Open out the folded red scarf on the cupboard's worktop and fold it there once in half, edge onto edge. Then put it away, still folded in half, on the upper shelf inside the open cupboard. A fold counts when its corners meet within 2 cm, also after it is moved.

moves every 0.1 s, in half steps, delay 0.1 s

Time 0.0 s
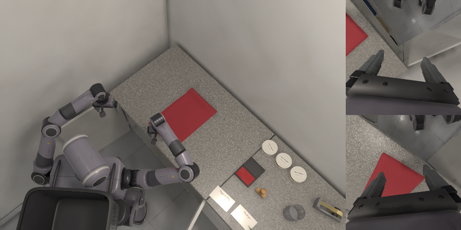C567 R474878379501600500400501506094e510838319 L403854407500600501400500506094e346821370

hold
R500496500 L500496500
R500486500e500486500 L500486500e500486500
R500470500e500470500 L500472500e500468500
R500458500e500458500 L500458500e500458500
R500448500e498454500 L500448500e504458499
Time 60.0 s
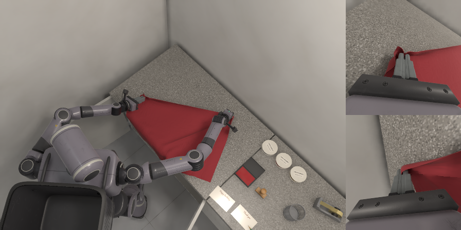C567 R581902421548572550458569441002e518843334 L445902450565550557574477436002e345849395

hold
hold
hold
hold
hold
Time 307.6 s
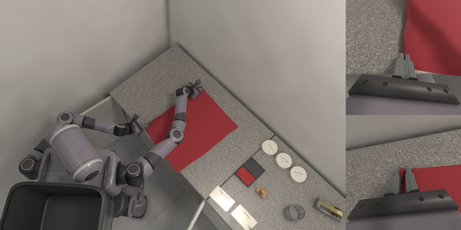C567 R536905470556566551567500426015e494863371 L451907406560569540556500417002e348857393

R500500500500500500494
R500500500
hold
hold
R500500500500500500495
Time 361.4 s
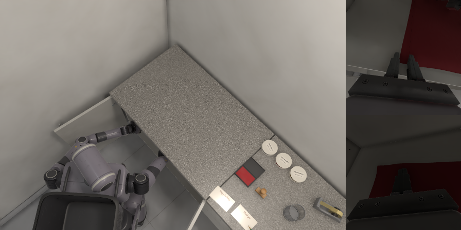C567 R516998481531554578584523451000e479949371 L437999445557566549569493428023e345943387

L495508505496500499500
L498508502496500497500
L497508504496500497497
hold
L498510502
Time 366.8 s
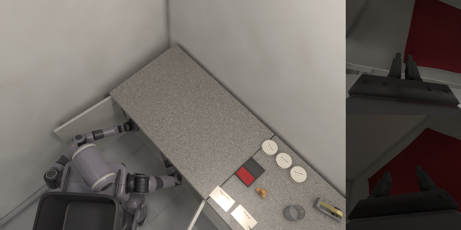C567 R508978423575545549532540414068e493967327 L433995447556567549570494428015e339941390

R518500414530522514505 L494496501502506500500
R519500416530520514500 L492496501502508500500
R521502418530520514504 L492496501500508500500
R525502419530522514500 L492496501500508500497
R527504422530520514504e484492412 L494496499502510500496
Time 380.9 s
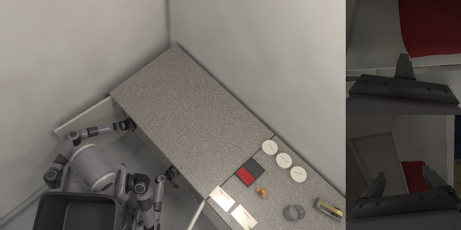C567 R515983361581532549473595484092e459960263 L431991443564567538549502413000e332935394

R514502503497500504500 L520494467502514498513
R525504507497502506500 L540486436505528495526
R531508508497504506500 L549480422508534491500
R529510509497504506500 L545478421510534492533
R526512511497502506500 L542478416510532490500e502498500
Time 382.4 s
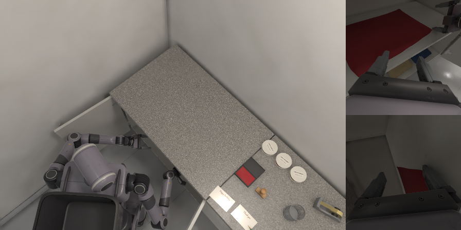C567 R527989367580538546467592481092e469963270 L450980402587549510503515401070e332939393

hold
R500500500498500500500
R501502506494500499500
R502504513492500497500
R502506511
hold
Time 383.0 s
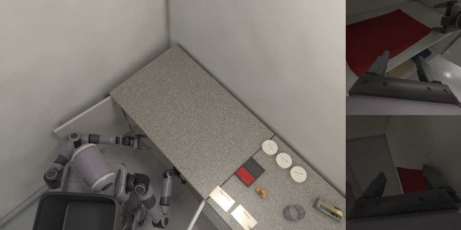C567 R528989368581539544468592478092e471964272 L450980402587549510503515401070e332939393

R500502500
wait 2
R500504500
R495504503
R492502509
R488502512
R487504514
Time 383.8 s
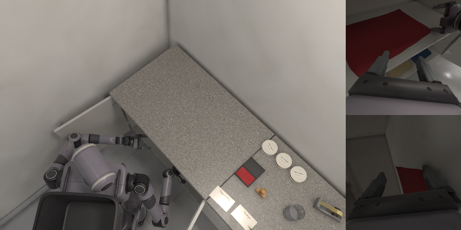C567 R527990369581539544468592478091e471965273 L450980402587549510503515401070e332939393

R485504514
R486502512
R488502510
R492504509
hold
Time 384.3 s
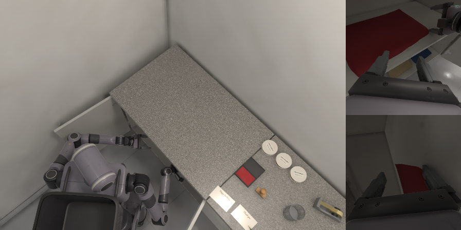C567 R523990372581538544468592478091e470967276 L450980402587549510503515401070e332939393

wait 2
R500502500
R501502496
R503502492
R506502489
R506502491
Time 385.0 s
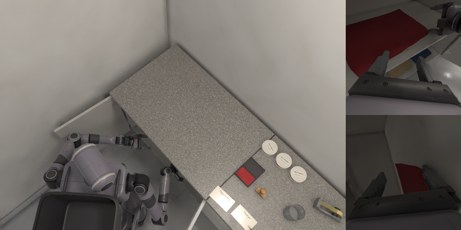C567 R523990372581539544468592478091e470967275 L450980402587549510503515401070e332939393

hold
hold
hold
R502490490502500502500
R502480480506502503500
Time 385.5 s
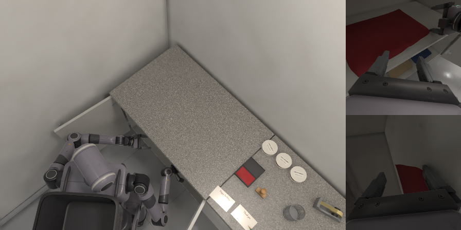C567 R524989370581539545467592478092e470966273 L450980402587549510503515401070e332939393

R498474475506502499500
R495478471
R494480468503500496500
R492484468503500496500
R490486466501500496500
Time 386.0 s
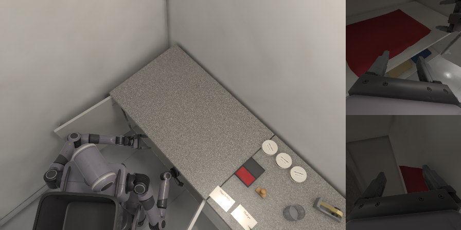C567 R523984363581537545468593482092e466962267 L450980402587549510503515401070e332939393

R490488468501500496500
R493494480
hold
R500500500
hold
R496498501500498500500
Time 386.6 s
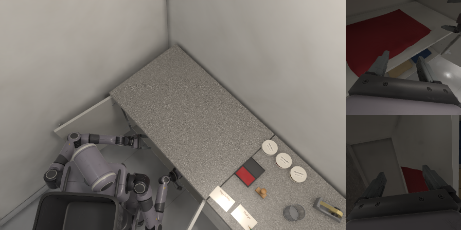C567 R521982358582535546470594482092e462957261 L450980402587549510503515401070e332939393

R475494506500484502500
R451490511499468504500
R441488512502462502500
R441488513504462501500e476456465
R441488513507462497500e463464471
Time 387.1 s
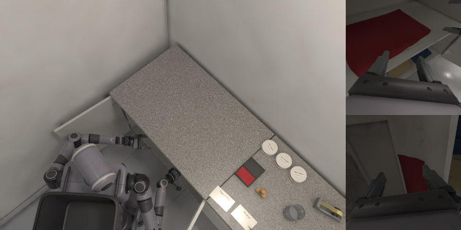C567 R511980360569535563473593476092e462949255 L450980402587549510503515401070e332939393

R441486513507462495500e460468476
R441488512509464494500e444482484
R445488510510466492500e432496492
R466494508507478493500e454502498
R489496504
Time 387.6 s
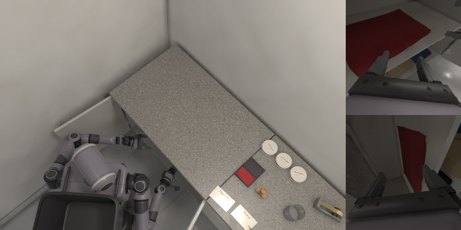C567 R496977363547527584487596477092e448943250 L450980402587549510503515401070e332939393

hold
hold
R500500500
hold
hold
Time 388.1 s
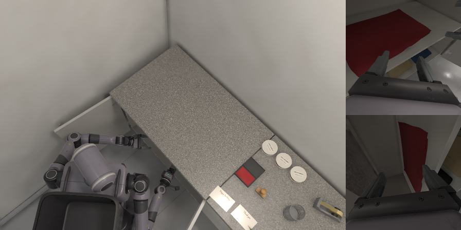C567 R495976363546525585488597478092e446943250 L450980402587549510503515401070e332939393

hold
hold
hold
hold
hold
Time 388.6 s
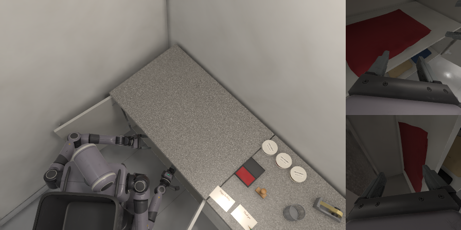C567 R495976363546526585488597478092e446943250 L450980402587549510503515401070e332939393

done
